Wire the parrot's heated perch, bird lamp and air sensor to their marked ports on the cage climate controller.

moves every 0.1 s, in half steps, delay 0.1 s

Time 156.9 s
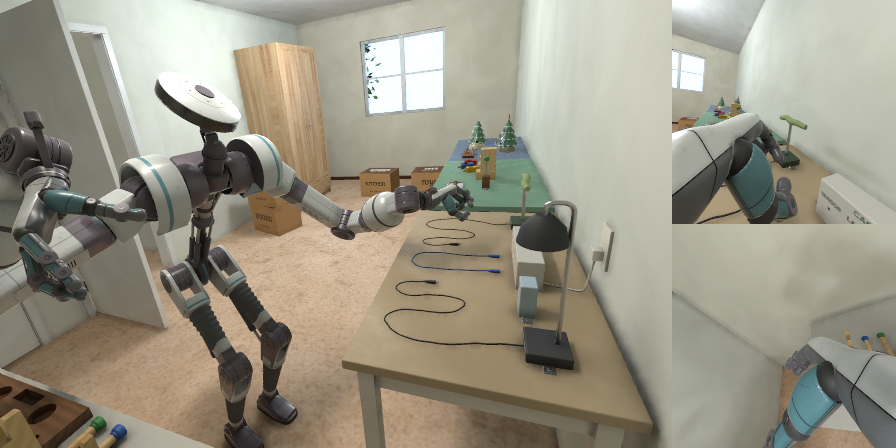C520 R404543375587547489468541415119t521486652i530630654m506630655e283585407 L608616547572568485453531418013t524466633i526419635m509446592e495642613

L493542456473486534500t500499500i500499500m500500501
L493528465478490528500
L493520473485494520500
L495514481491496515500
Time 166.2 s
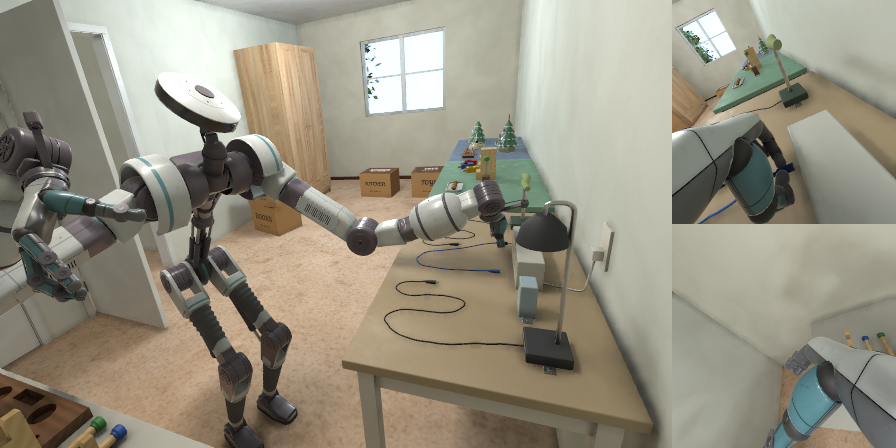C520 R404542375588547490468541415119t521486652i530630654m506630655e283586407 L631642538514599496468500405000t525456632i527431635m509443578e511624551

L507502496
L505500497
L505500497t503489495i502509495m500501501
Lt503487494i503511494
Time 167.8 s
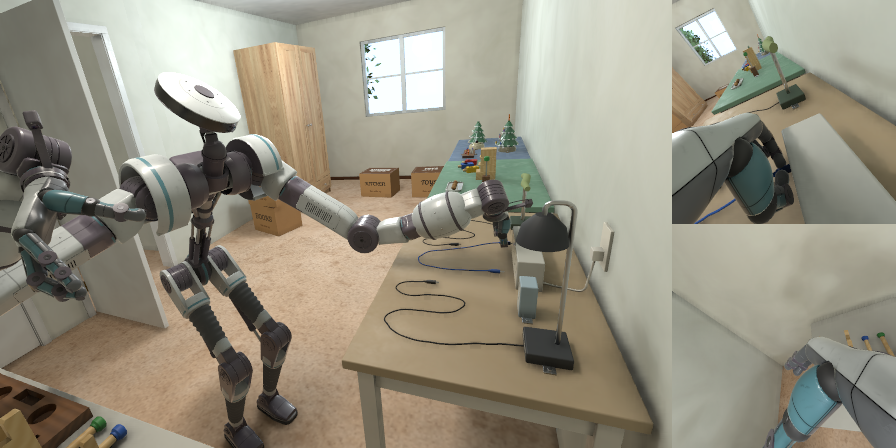C520 R403542375588547490468541415119t521486652i530630654m506630655e283586407 L633642537514599496468500405000t524456632i527431635m509443577e513622550

L514502490500492502500t505481490i503518489
L516502490i502518488
L515502492500498500500
L511502493
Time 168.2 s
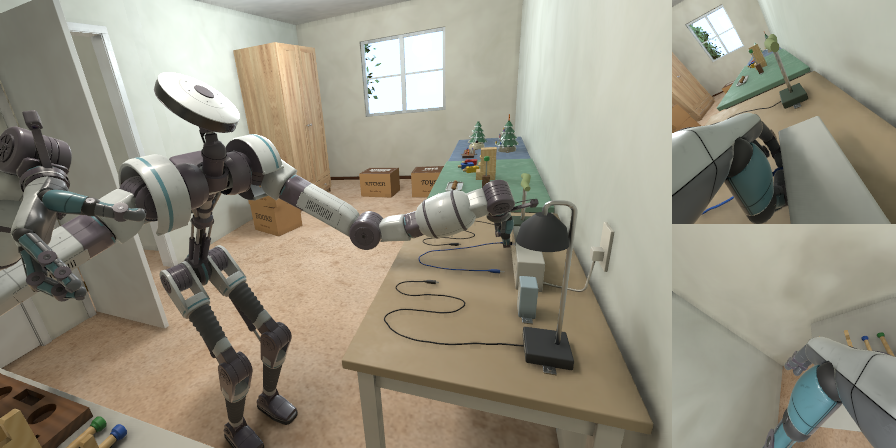C520 R403542375588547490468541415119t521486652i530630654m506630655e283586407 L635642536513599497474500404000t522455632i527431635m509444578e515618548

Lt505482490
hold
hold
hold
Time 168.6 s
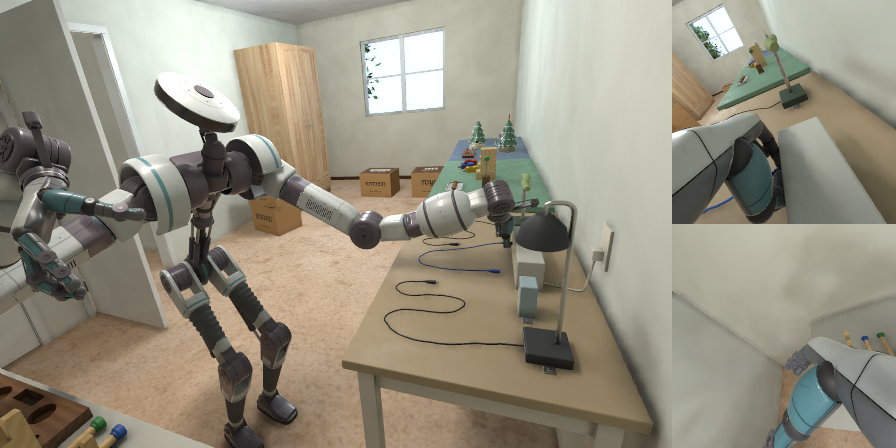C520 R403542375588547490468541415119t521486652i530630654m506630655e283586407 L635642536514599496474500403000t521455632i527431635m509444578e515618548

hold
L505500497
L501500498
L498502500
L494502501
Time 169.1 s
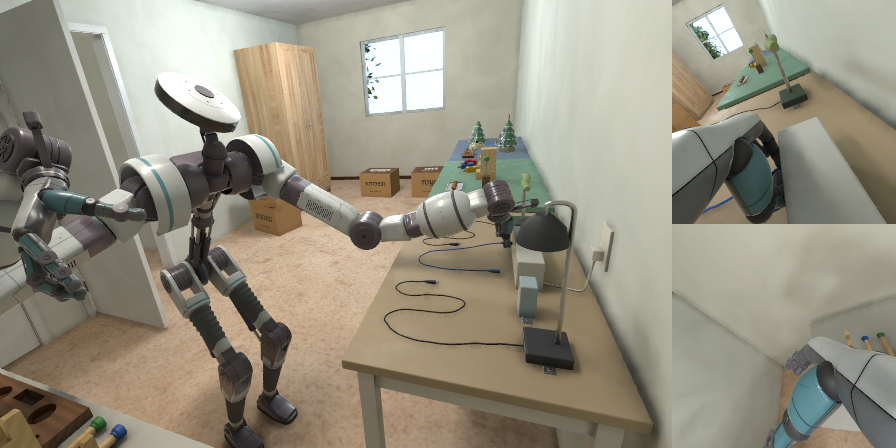C520 R403542375588547490468541415119t521486652i530630654m506630655e283586407 L635642536514599496474500404000t522455632i527431635m509444578e514619548

hold
hold
hold
Lt502490496i502510495
Lt500499500i500501500
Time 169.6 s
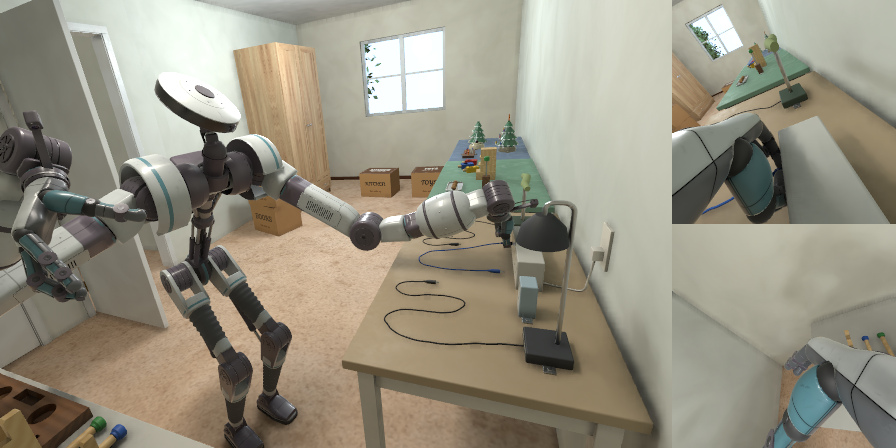C520 R403542375588547490468541415119t521486652i530630654m506630655e283586407 L635642536514599496473500404000t523455632i527431635m509444578e514619548

Lt500501500i500499500
hold
Lt500501499i500499499
hold
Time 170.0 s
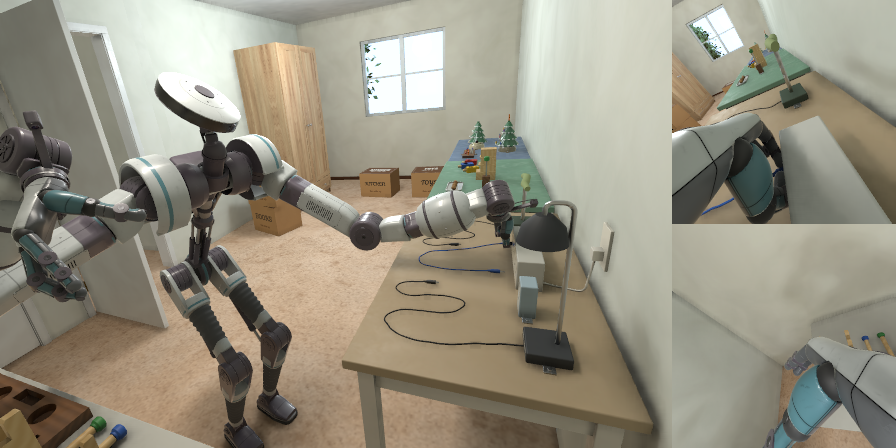C520 R403542375588547490468541415119t521486652i530630654m506630655e283586407 L634642536513599497474500404001t523457632i527429635m509444578e514619548

Lt500505500i499495500m500500501
Lt501511503i498489500m500501506
Lt501510501i498488500m500503509
L500498500t501504500i499494500m500502509
Lt501499499m500500507
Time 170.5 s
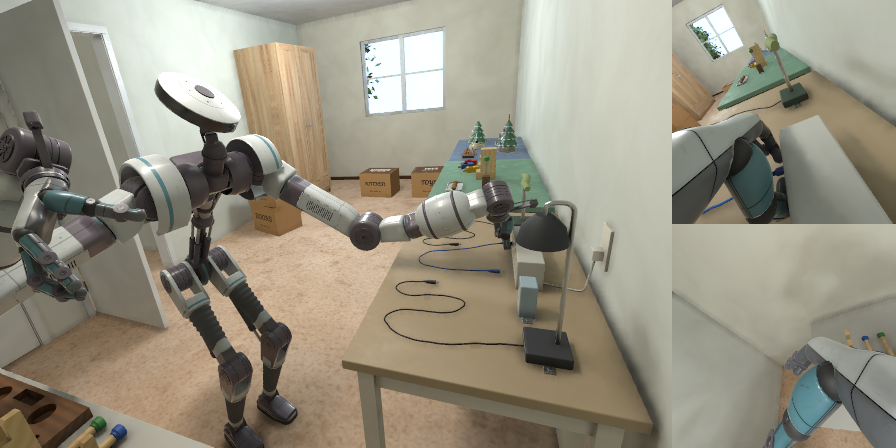C520 R403542375588547490468541415119t521486652i530630654m506630655e283586407 L634642536513599497474500404015t523467633i526417635m509446587e514619548

Lt501498500m500499506
L498494500
L496486501
L489474505
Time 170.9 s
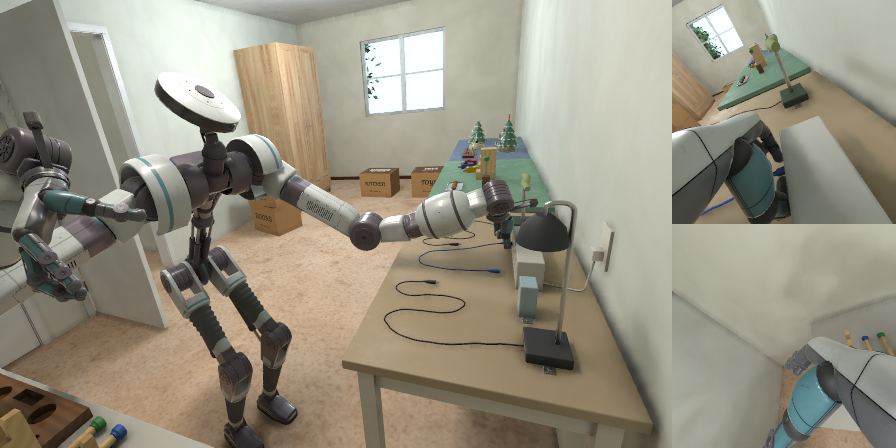C520 R404542375588547490468541415119t521486652i530630654m506630655e283586407 L634641536514599496474500404013t524465633i526418635m509445592e514619548

L478462510
L458454513499502496500
L434452515496502491500
L415462499494506485500e439578505
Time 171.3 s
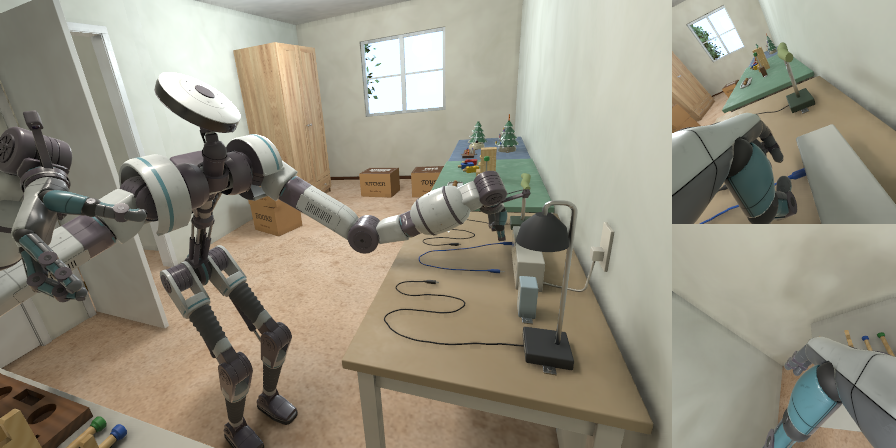C520 R404542375588547490468541415119t521486652i530630654m506630655e283586407 L626632538517598495473500404013t524465633i526418635m509445593e510626551

L410474469492508477500e424584495
L410488440491510471500
L419498424490512468500
L426502422490512468500
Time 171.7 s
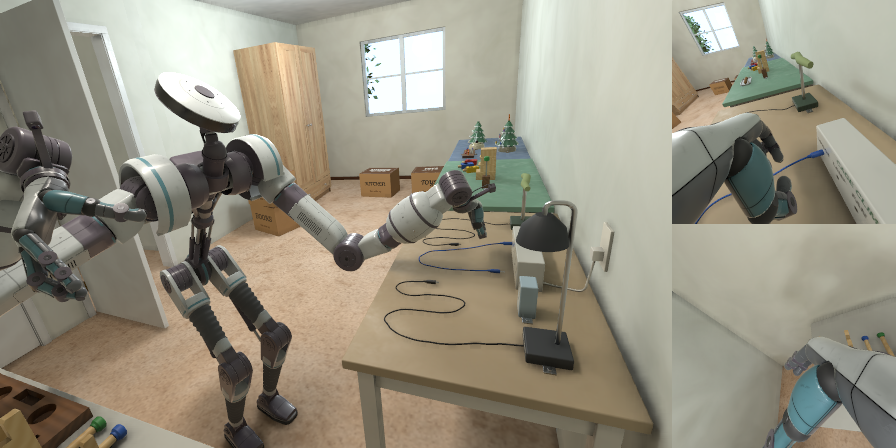C520 R403542375588547490468541415119t521486652i530630654m506630655e283586407 L611628531533594488467499406013t524465633i526418635m509445593e498639550

L436504428489510472500
L448502441490508476500e437542495
L460502455493506481500e451532502
L471504468497504486500e466522503
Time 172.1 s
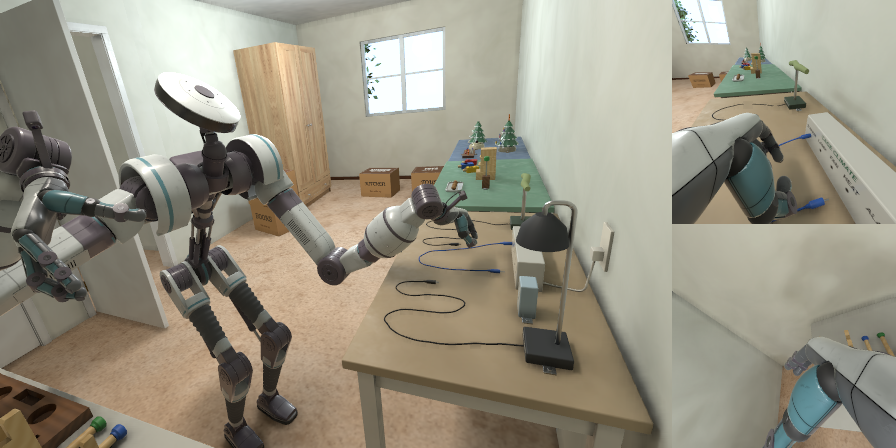C520 R403542375588547490468541415119t521486652i530630654m506630655e283586407 L598627516551583478460500408013t524465633i526418635m509445593e479652548

L482502480496502493500
L491502490497502497500
L497500495
hold
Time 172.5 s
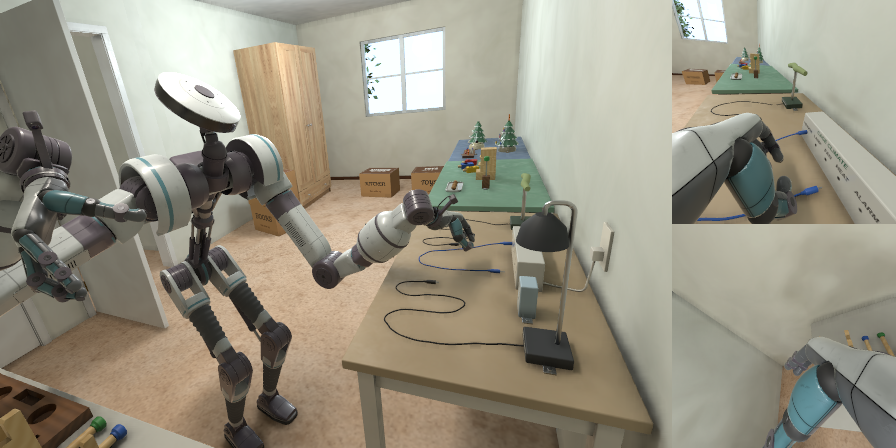C520 R403542375588547490468541415119t521486652i530630654m506630655e283586407 L596627513553581476459500409013t524465633i526418635m509445593e476654548

hold
hold
L509508496503500505500
L520518491506500515500
L531528484510498524500
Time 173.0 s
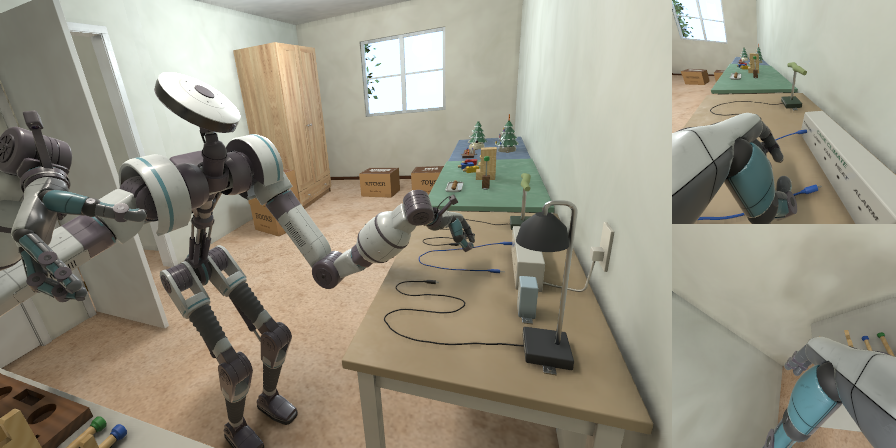C520 R403542375588547490468541415119t521486652i530630654m506630655e283586407 L596628513552582476459500409013t524465633i526418635m509445593e477654548

L539536482514498530500
L542540479515498533500
L543540481515498533500
L541540481512498532500
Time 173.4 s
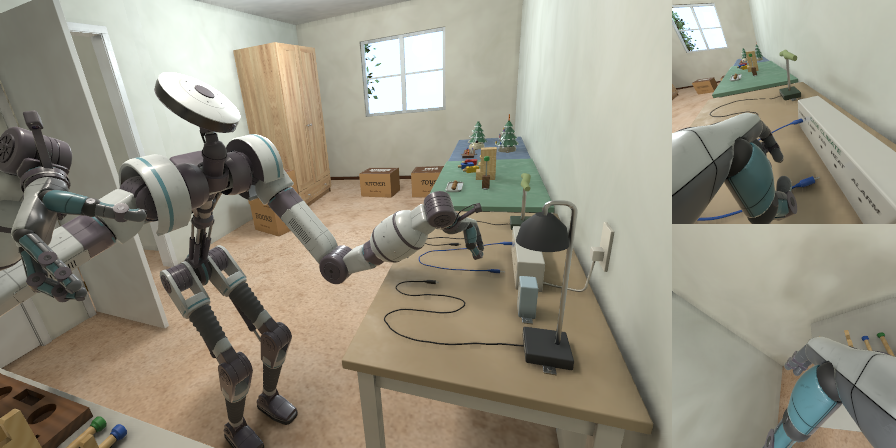C520 R403542375588547489468541415119t521486652i530630654m506630655e283586407 L603636509535592485460500408013t524465633i526418635m509445593e486645542

L537544482512500530500
L526544487507500519500
L515542492504500509500
L505534497
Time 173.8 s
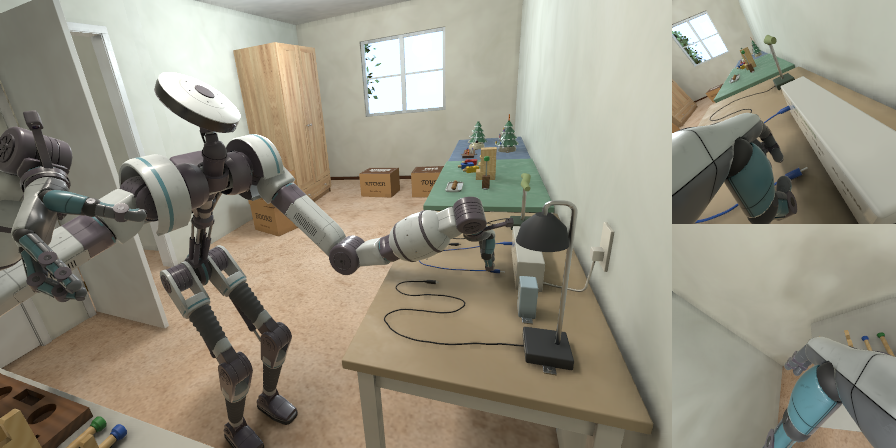C520 R404542375588547489468541415119t521486652i530630654m506630655e283586407 L610646506516599493461500408013t524465633i526418635m509445593e495634536

L503524497
L502518500
L500514500
hold
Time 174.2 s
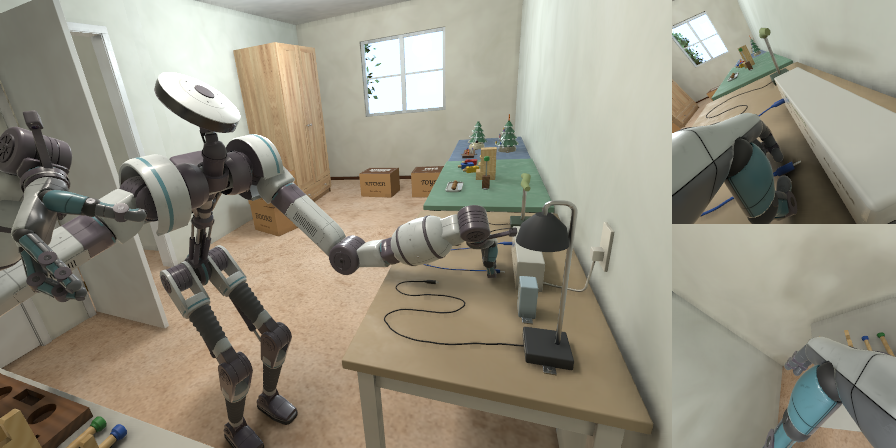C520 R403542375588547490468541415119t521486652i530630654m506630655e283586407 L610650506515599494461500408013t524465633i526418635m509445593e495635536

L498506500t500501500
Lt500499499i501502499m500500499
L500506500t500496499i501505499m500501496
Lt500495499i501505499
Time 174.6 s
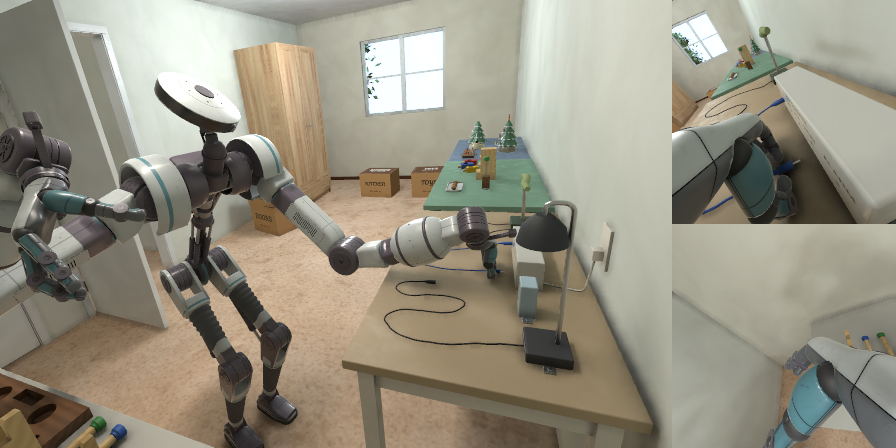C520 R403542375588547490468541415119t521486652i530630654m506630655e283586407 L610651506515599494461500408013t525465632i526418635m509445592e494635536

Li500504499m500500496
Lt500496499i500503499m500500496
Lt500490497i501509497m500500496
Lt502484494i503515493m500500496
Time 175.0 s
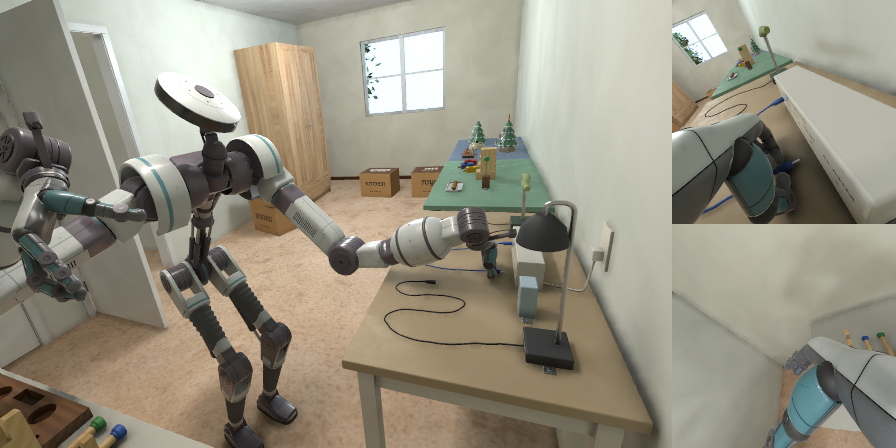C520 R403542375588547490468541415119t521486652i530630654m506630655e283586407 L610651506515599494461500408005t525460631i527424633m509446587e494635536

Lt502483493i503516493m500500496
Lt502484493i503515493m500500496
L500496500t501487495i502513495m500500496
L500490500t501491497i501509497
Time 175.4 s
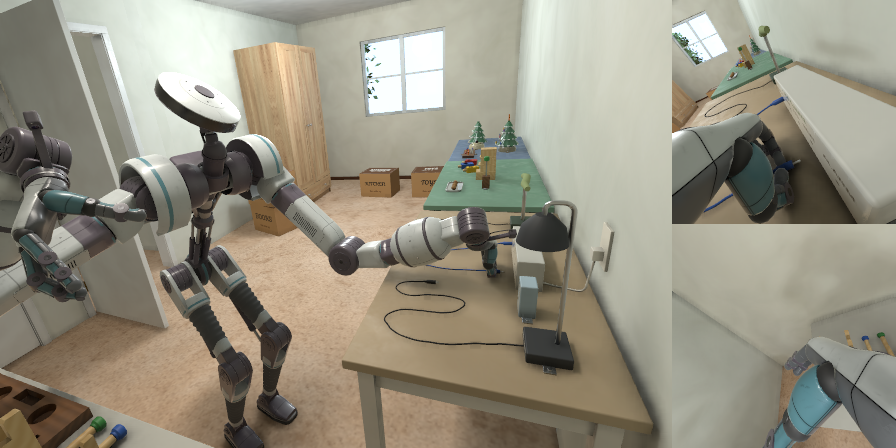C520 R403542375588547490468541415119t521486652i530630654m506630655e283586407 L610651506515599494461500408000t525454630i529429633m509446582e494635536

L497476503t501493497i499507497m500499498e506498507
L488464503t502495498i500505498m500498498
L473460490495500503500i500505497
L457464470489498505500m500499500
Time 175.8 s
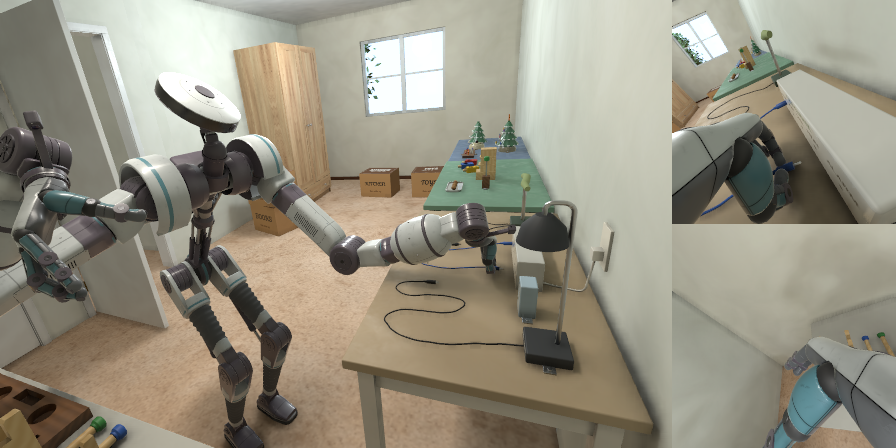C520 R404542375588547490468541415119t521486652i530630654m506630655e283586407 L609647506515599494461500408000t524455631i527429634m509445578e495635537

L448476449484498508500t501491496i501509496
L443488438482498509500t501488495i502511495
L441496432480498511500t502486494i503513494
L441498430478496512500t502485493i503515492e469498458
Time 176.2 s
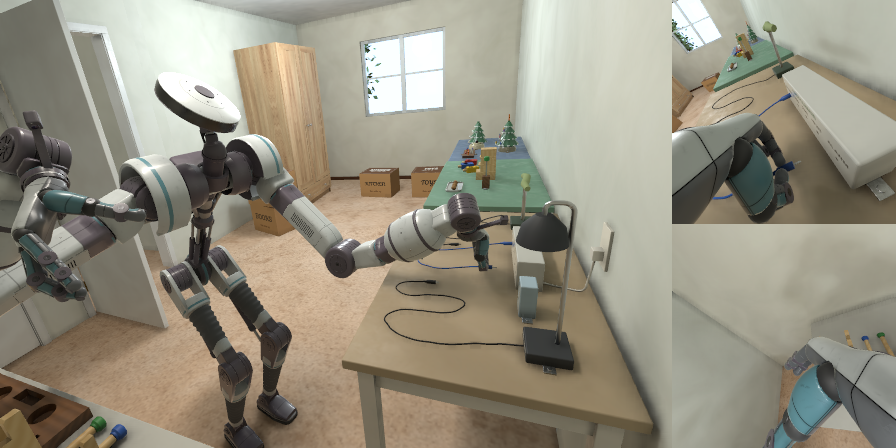C520 R403542375588547490468541415119t521486652i530630654m506630655e283586407 L599642497511598483462489408000t524454632i527429634m509444578e491635530

L443498430478496512500t503483491i503517490e462496450
L443498432478498510500t503481489i502519488e451492436
L441500430478498512500t503482490i503517489e442488428
L443498432480498511500t502486493i502514492m500500499e445486431
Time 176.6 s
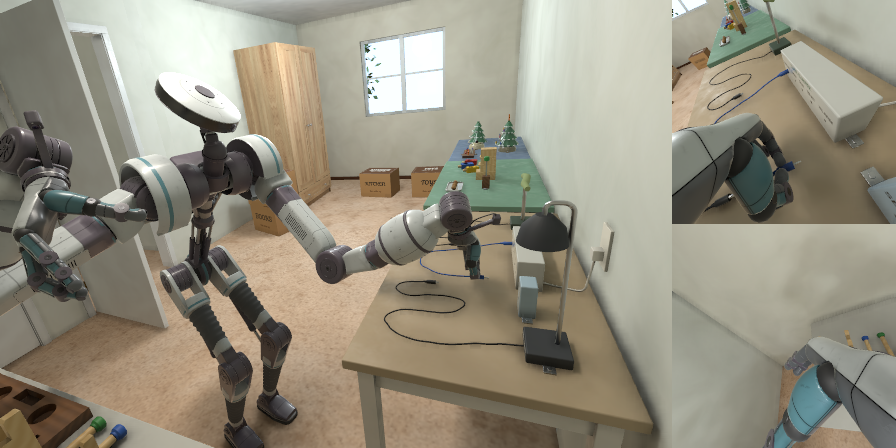C520 R404542375588547490468541415119t521486652i530630654m506630655e283586407 L587641482505595468465472411000t524454632i528429635m509444578e482635520

L449502439484498508500t502490495i501510494m500500498e453488446
L458502449487498505500t502492496i502508496m500500499e461492460
L470504464
L478508477m500500501
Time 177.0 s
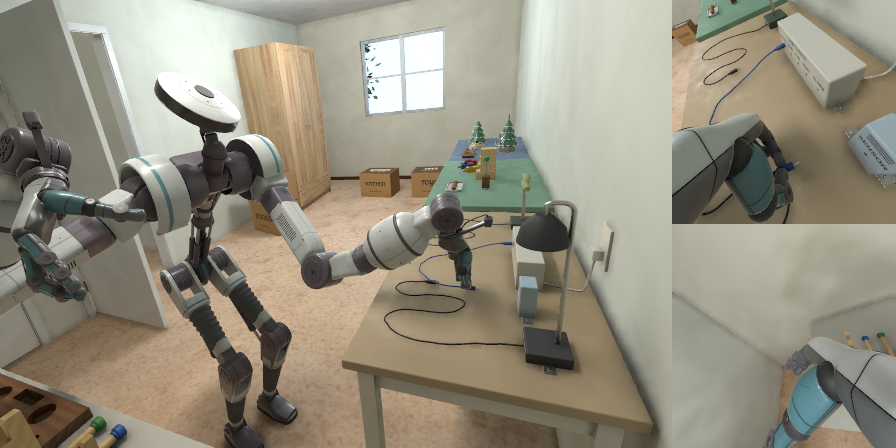C520 R403542375588547490468541415119t521486652i530630654m506630655e283586407 L575641468499590456469458415000t525454632i528429635m509444577e470633507

L488504486
L492502492500500502500
hold
hold
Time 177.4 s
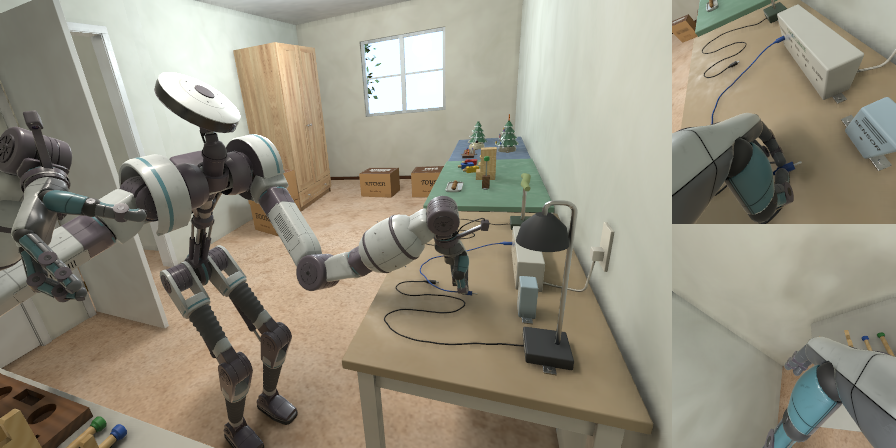C520 R403542375588547490468541415119t521486652i530630654m506630655e283586407 L572642466499590456469458415000t525454632i528429635m509444578e469633506

L500500500
hold
hold
L516498492500500498500e519498512
L533496483e541494523
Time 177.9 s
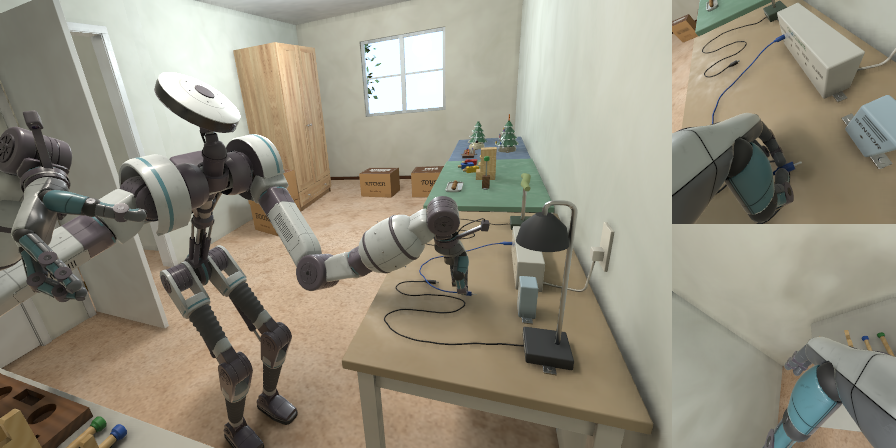C520 R403542375588547490468541415119t521486652i530630654m506630655e283586407 L572642466499590456469458415000t525454632i528429635m509444578e469633506

L554496476499500496500t502491496i501509495e561484530
L563496474497500497500t502489495i501511494e570474534
L564496475t502487493i502513492e570470532
L555496480t503485492i503515491e560468526
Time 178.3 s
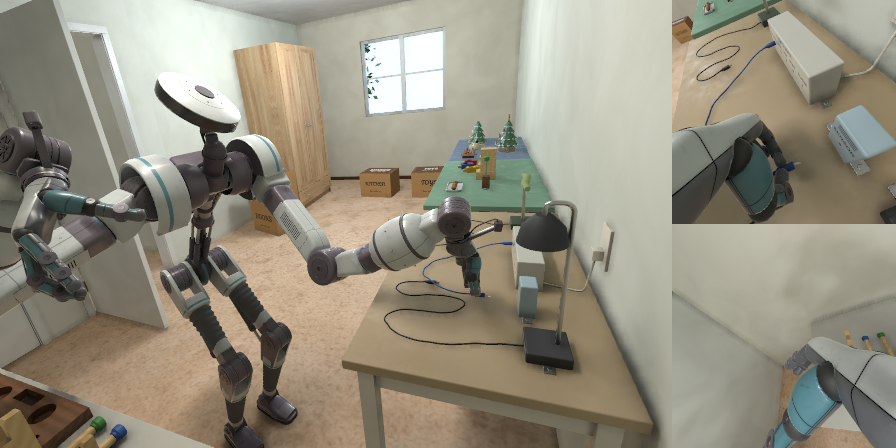C520 R404542375588547490468541415119t521486652i530630654m506630655e283586407 L583641460501590456468458415000t525454632i527429635m509444578e484628513

L541498483t503483491i504517490e546474517
L532496488t503481489i504518488e533480514
L518500491e522488513
L513500495e516494514
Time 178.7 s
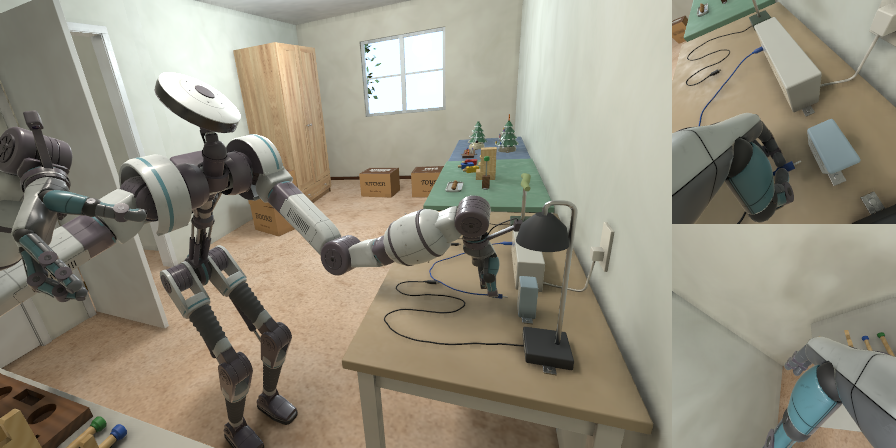C520 R404542375588547490468541415119t521486652i530630654m506630655e283586407 L590641457501590456468458415000t525454632i527429635m509444578e491624515

Lt503482490i504517489e512498514
Lt502486493i503514492m500500499
Lt502490495i502510494
Lt501492496i501508495
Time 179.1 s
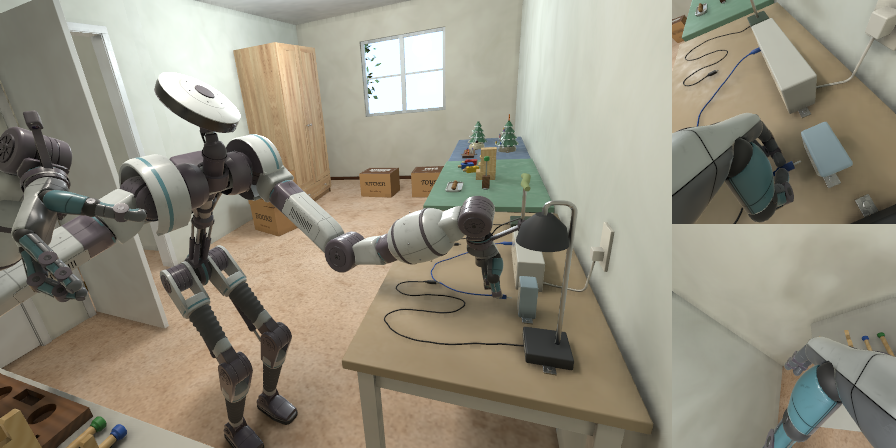C520 R404542375588547490468541415119t521486652i530630654m506630655e283586407 L592641457501589455468458415000t525454632i528429635m509444577e493623517

hold
Lm500500501
L502500500
L504500499
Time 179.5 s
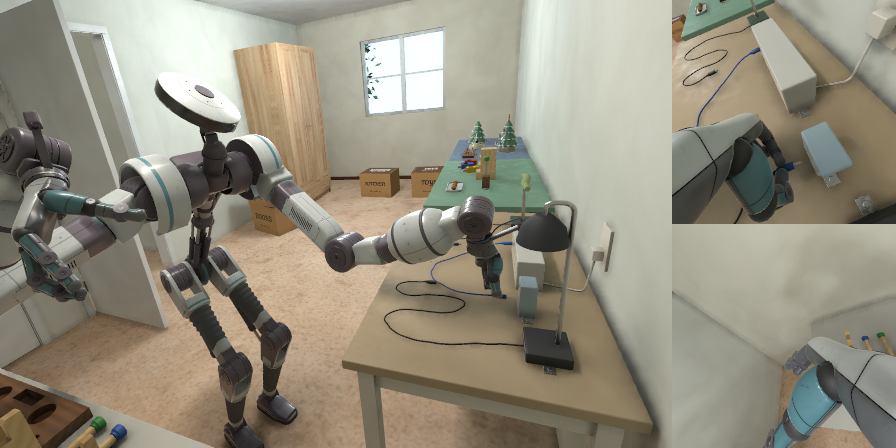C520 R403542375588547490468541415119t521486652i530630654m506630655e283586407 L592641457501589455468458415000t525454632i527429635m509444577e493623517

L508500498500502498500
L512500497500504498500
L516500496500504498500e512492507
L516498496
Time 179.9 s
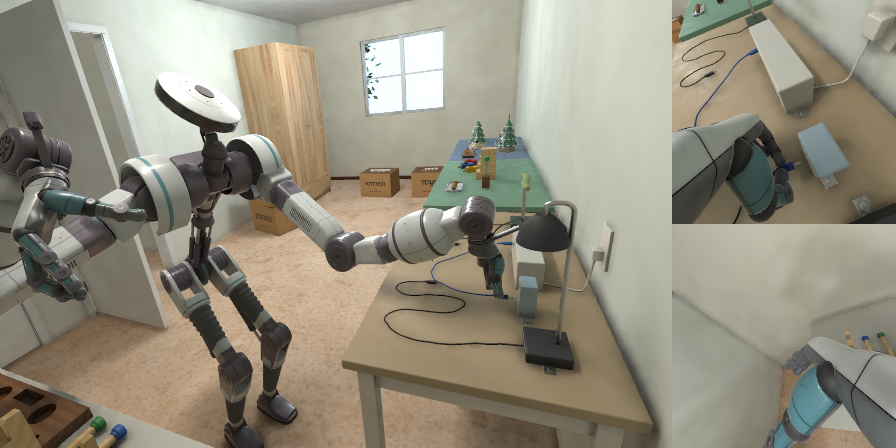C520 R403542375588547490468541415119t521486652i530630654m506630655e283586407 L594641456501589455466458416000t525454632i527429635m509444578e495621518

L512500497
L509500496
L509500496
L508500498
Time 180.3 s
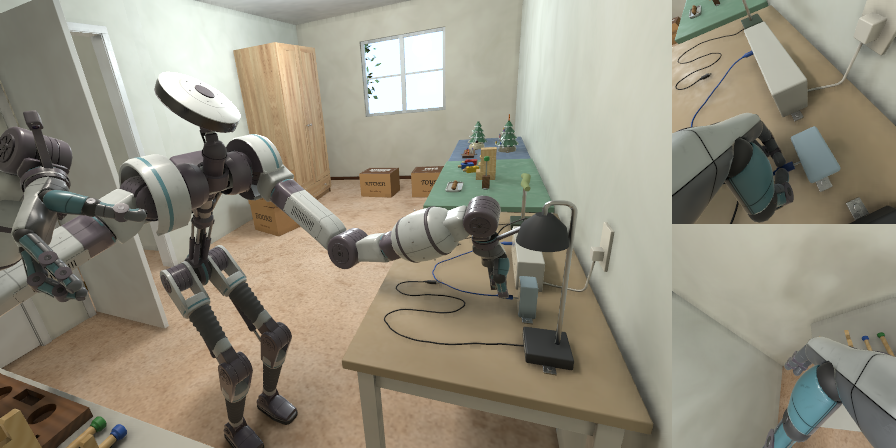C520 R403542375588547490468541415119t521486652i530630654m506630655e283586407 L596641455501589455466458416000t525454632i527429635m509444578e496619518

L506500499
L506500499t502490495i502511494
Lt503488494i503513493
Lt503486493i503514492
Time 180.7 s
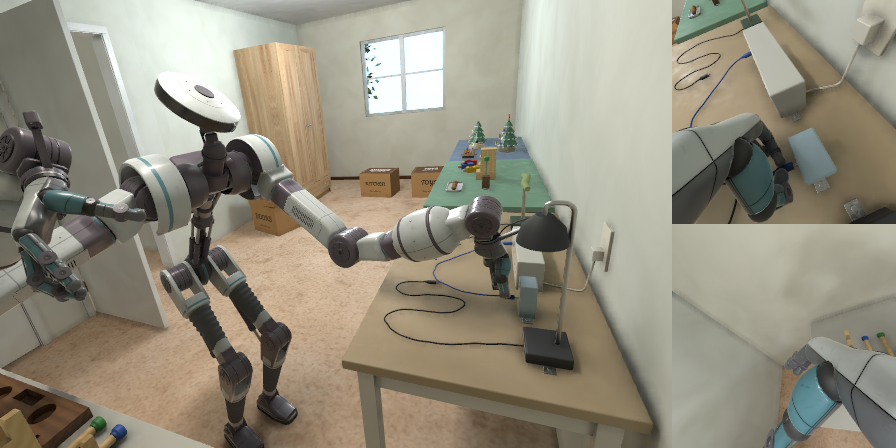C520 R403542375588547490468541415119t521486652i530630654m506630655e283586407 L597641455501589455466458416000t524454632i527429635m509444578e497619518

Lt503484491i503516490
Lt504482490i503518489
Li502519488
Lt504481489
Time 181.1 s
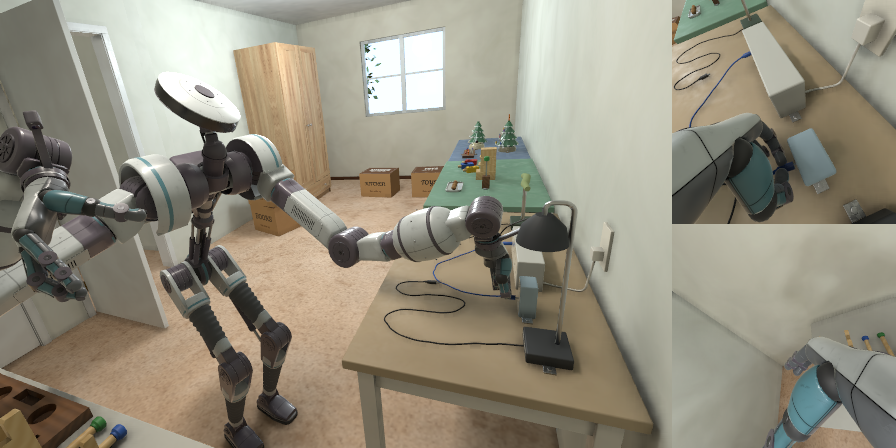C520 R404542375588547490468541415119t521486652i530630654m506630655e283586407 L597641455501589455466458416000t524454632i528429635m509444578e497619517

Lt504482490i504518489
L502500500
L505500497t503483491i503517490
L507500496500498500500t503485492i503515491
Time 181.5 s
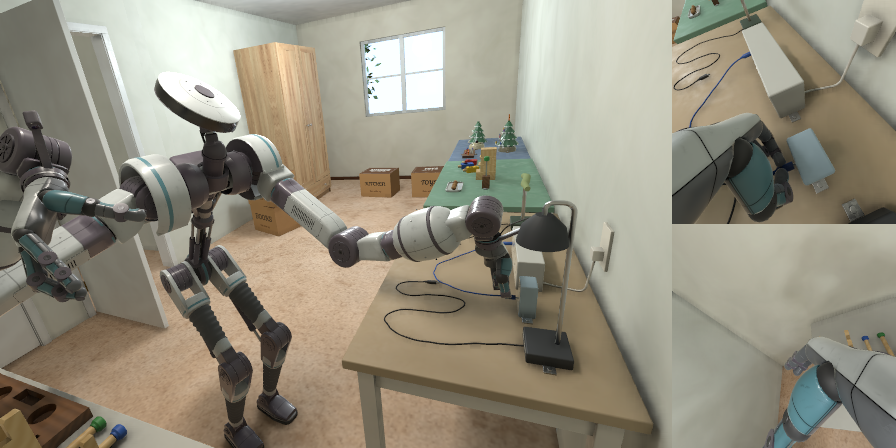C520 R403542375588547490468541415119t521486652i530630654m506630655e283586407 L597641455501589455466458416000t524454632i527429635m509444578e497618517

L511500493500494500500t504484491i504517490
L513502493500490500500t504482489i504519488
L514502490500492500500
L516502492500494500500
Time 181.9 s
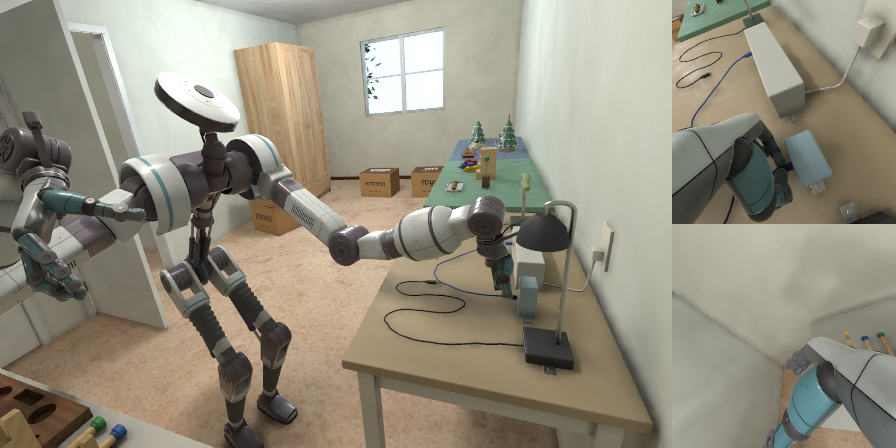C520 R403542375588547490468541415119t521486652i530630654m506630655e283586407 L598641454503589455469458415000t523453632i527429635m509444578e497617516

L516502492t505482490
L515500492
Lt505482490
L513500495
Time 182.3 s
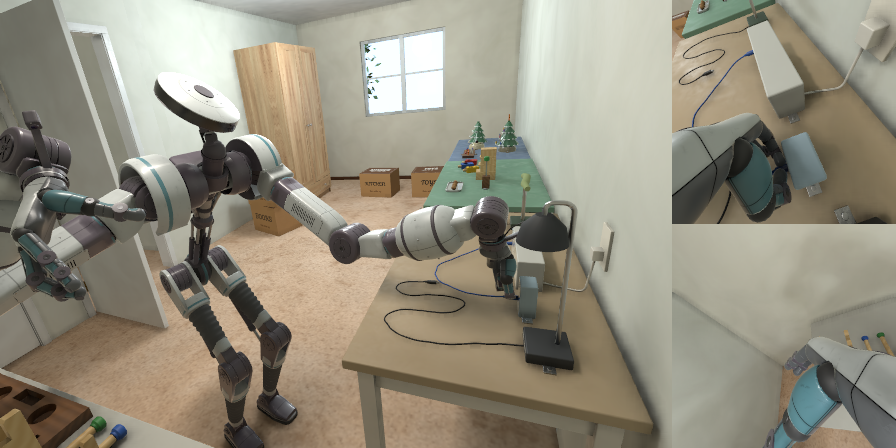C520 R403542375588547490468541415119t521486652i530630654m506630655e283586407 L600641453504589455472458414000t522453632i527429635m509444578e498615516

L513500495
hold
hold
L507500496
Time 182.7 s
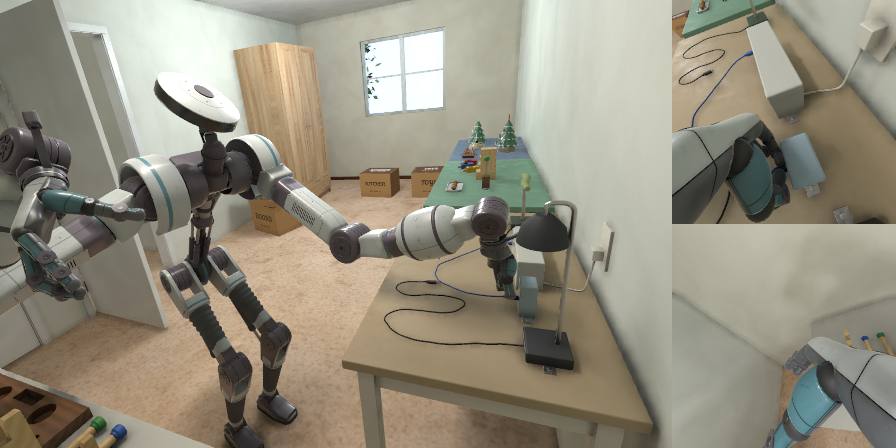C520 R403542375588547490468541415119t521486652i530630654m506630655e283586407 L600641453504589455472458414000t521453632i527429635m509444578e498614515

L502500500
L499500502
L495500503
hold
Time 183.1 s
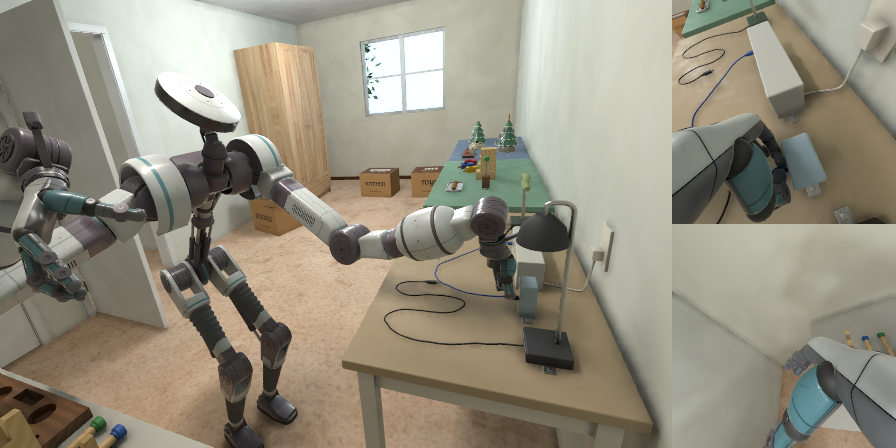C520 R404542375588547490468541415119t521486652i530630654m506630655e283586407 L600641453504589455472458414000t522453632i528429635m509444578e498615516

Lt504483490i503517489
Lt504483490i503518489
Lt504482489i503519488
Lt503486493i502514492
Lt501495498i500505498
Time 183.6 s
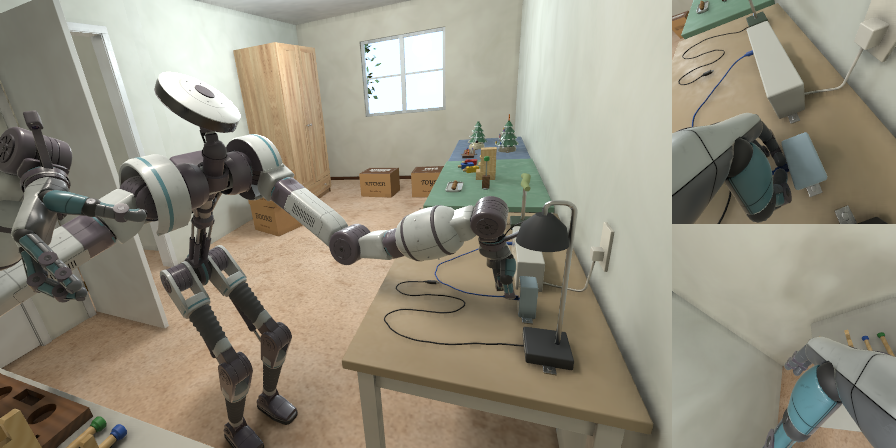C520 R404542375588547490468541415119t521486652i530630654m506630655e283586407 L600641453504589455471458414000t522453632i528429635m509444578e498616516

Lt500501500i500499500
hold
Lt500501500i500499500
Li500499500
